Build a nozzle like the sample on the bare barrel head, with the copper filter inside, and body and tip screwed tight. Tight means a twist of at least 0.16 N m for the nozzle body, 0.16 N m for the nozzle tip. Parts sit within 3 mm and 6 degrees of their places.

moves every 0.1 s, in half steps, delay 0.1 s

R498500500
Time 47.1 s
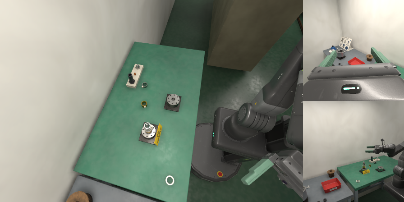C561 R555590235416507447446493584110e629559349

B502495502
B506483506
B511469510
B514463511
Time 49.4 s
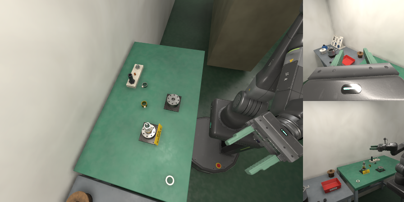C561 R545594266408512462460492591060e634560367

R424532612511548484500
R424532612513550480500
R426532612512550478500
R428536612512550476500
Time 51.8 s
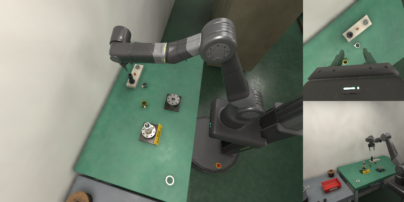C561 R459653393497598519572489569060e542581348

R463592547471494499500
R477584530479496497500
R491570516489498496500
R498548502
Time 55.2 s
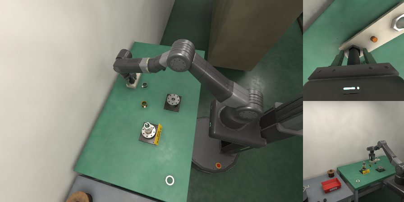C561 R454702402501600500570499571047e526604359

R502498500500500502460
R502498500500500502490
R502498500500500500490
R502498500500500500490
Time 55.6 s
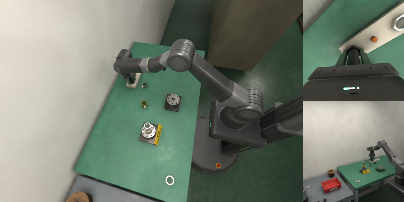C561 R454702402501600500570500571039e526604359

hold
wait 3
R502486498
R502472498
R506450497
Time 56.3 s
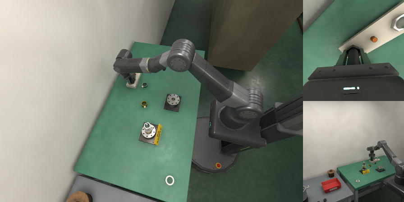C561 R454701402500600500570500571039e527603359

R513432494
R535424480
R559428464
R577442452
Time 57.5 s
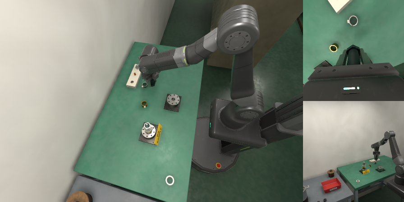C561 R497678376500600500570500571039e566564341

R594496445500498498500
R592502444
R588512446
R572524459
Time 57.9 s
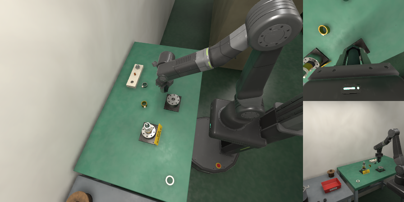C561 R517679364500600501570499572039e580557335

R550532473
R526530485
R509522494
R502510500
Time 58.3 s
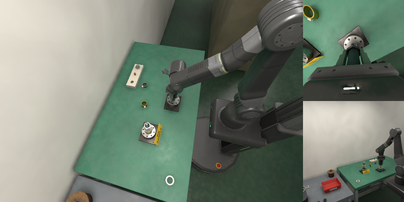C561 R526686359501600500570499572039e580557334

hold
R502496500
hold
hold
R500502500
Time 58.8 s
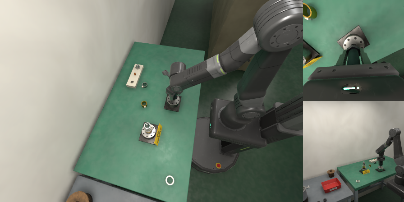C561 R526687359501600500570499572039e580557335

R500508502
R501512504
R503512504
R502512500
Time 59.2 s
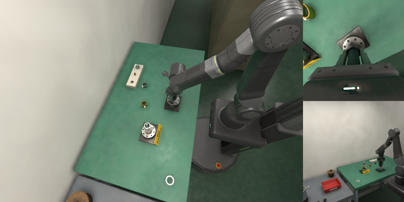C561 R525690360501600500570499572039e577558335

R502510500
R502510500
R502508500
hold
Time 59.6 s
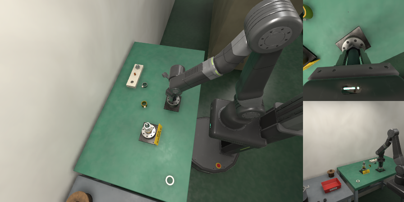C561 R526693360501600500570499572039e574559336

R500498500
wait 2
R500498500500548500500
R500498500500594500500
R500498500502610500500
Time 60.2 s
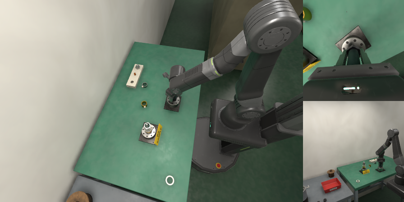C561 R526693360501600500585499553039e574559336

R502498500502612500500
R502498500502614500500
R502498500502612500500
R502498500502612500500
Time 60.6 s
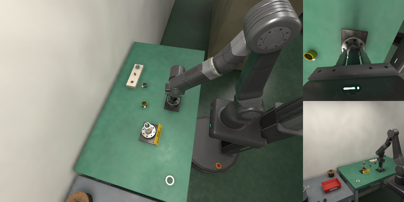C561 R525693360501600500596499473039e574559336

R502498500502612500500
R502498500502612500500
R502498500502612500500
R502498500504612497500
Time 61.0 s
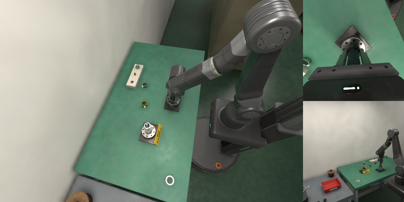C561 R525693360500600499545499410039e574559336

R502498500504612497500
R502498500502612500500
R502498500502612500500
R502498500502612500500
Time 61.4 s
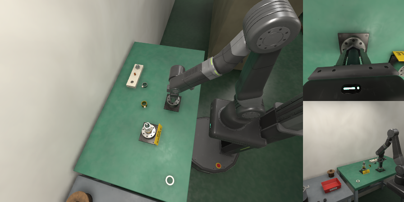C561 R525693360500600500463500407039e574559336

R502498500502612500500
R502498500502612500500
R502498498502612498500
R502498498502612498500
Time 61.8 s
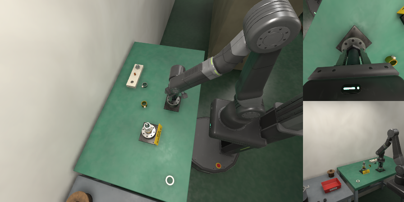C561 R525693360500600499406500465039e574559336

R502498498502612498500
R502498498502612498500
R502498498502612498500
R502498498502612498500
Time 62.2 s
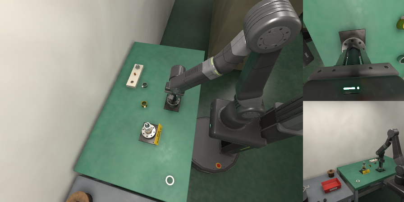C561 R526693360500600500411500546039e574559336

R502498498502612498500
R502498498502612498500
R500500498502604498514
R500500500502566498500
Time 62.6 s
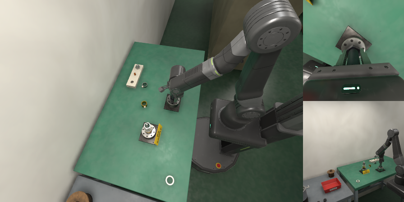C561 R526693360500600500474500597039e574559336

hold
hold
hold
hold
hold
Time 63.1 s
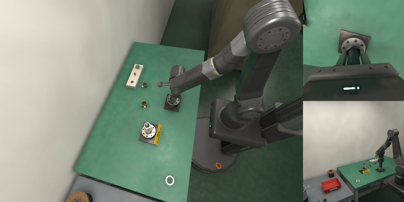C561 R526693360500600500494500600039e574559336

hold
hold
R502500500500500500500
R502500500500492500500
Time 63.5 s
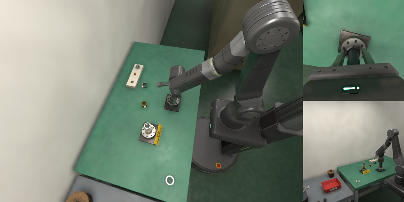C561 R525693360501600500493500600053e573560336

R502500500500456500500
R502498500500416500500
R502498500498396500500
R502500500498392500500
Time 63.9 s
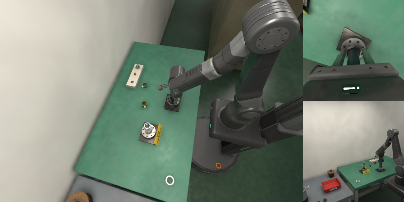C561 R525693360501600500453500588053e574560336

R502500500500392500500
R502498500500392500500
R500498500500392498500
R500500500500394498500
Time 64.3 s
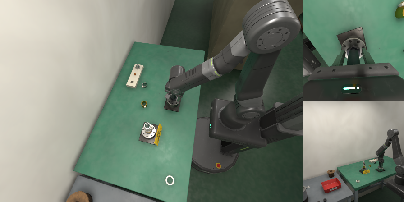C561 R526693360501600500404500527053e573560336

R502500500498394500500
R502498500498392500500
R502498500500392500500
R502500500500392500500
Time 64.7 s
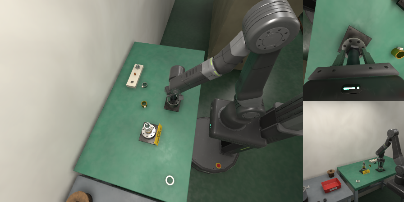C561 R525693360501600500414501450053e574560336

R502500500498392498500
R500498500498392498500
R500498500500392500500
R502500500500392500500
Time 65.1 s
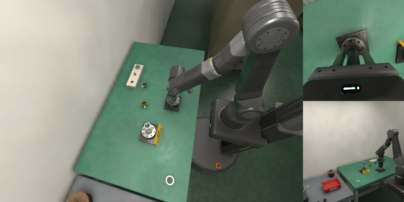C561 R525693360501600500477500403053e573560336

R504500499500394500500
R502500500498394500500
R502498500498392500500
R500498500500392500500
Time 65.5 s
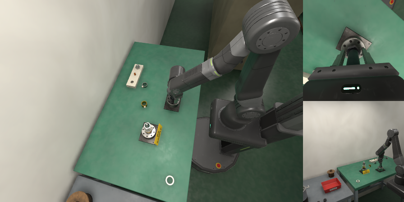C561 R526694360501600500554499416053e573560336

R502498500500392500500
R502500500500392500500
R502500500500392500500
R500500500498392500500
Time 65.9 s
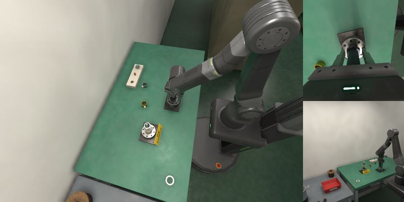C561 R526694360501600500598499481053e573560336

R500498500498394500500
R502498500500400500500
R502498500500436500500
R502500500
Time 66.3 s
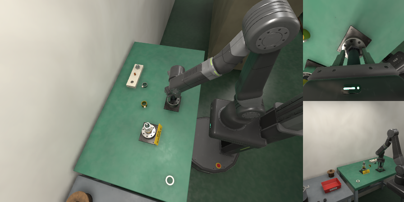C561 R526693360501600500585499552053e574560336

hold
R502500500500500500460
R502498500500500500460
R500498500500500500460
hold
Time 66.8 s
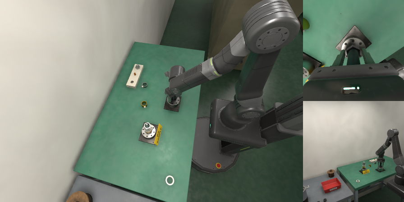C561 R525693360501600500583499556053e573560336

hold
R502500498500500500490
R502500498500500500490
R502500498500500500490
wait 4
R502500500500548500500
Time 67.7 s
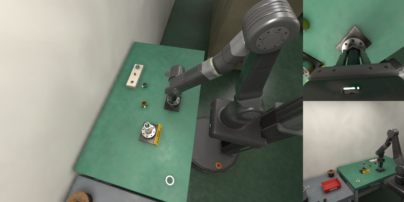C561 R525693360501600500583499556039e573560336

R502500500502594500500
R502500500502610500500
R502500498502612500500
R502500498502612500500
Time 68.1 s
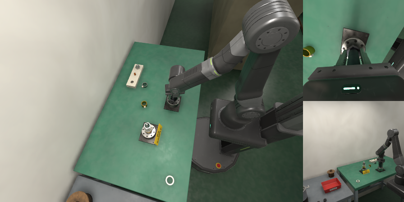C561 R525693360501600499600499494039e573560336

R502500498502612500500
R502500498502612500500
R500500500502612500500
R500500500502612500500
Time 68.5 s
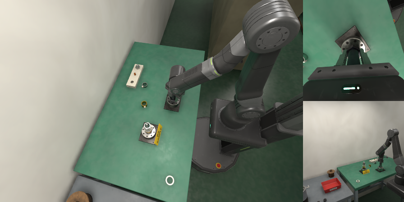C561 R526694360500600499554499416039e574560336

R500500500502612500500
R500500500502612498500
R500500500502612498500
R500500500502612500500
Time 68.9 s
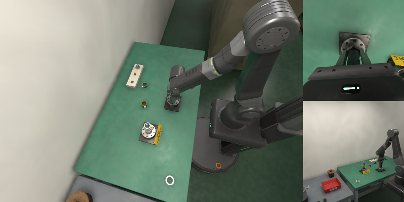C561 R526694360500600500473500404039e573560336

R500500500502612500500
R500500500502612500500
R500500500502612498500
R500500500502612498500
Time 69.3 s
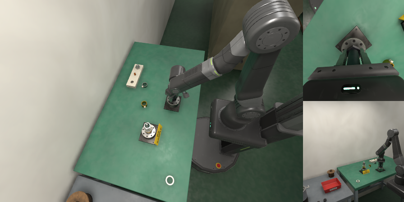C561 R526694360500600499410500455039e573560336

R500500500502612498500
R500500500502612498500
R500500500502612498500
R502500500502610498500
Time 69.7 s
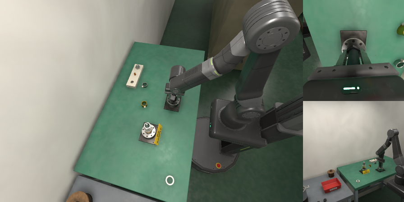C561 R525694360500600499407500537039e573560336

R502500500502610498500
R502500500502612498500
R502500500502606498514
R502500500502566498500
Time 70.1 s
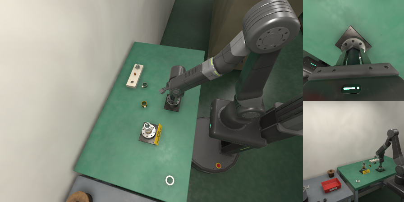C561 R525694360500600500463500593039e574560336

hold
R502498500500504498500
hold
R500500500502500498500
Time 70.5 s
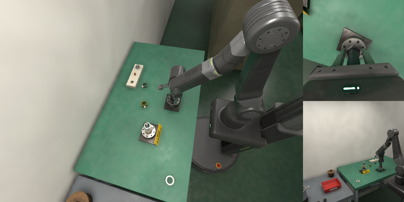C561 R525694360500600500473500596053e574560336

R502500500502492498500
R502500500500454500500
R502498502500414500500
R502498502500396500500
